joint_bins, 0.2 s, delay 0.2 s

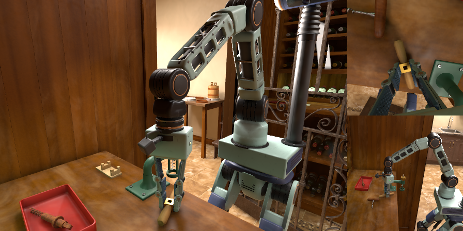R joints -12 26 -10 101 6 52 151, 519 31 25, 1 0 -100, 47 -88 0, 24. Torso joints 341. Base. Camera 821 349 338, -69 -69 -23, -71 71 0

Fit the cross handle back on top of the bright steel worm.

128 121 127 125 126 138 125 1 128 128 128 128
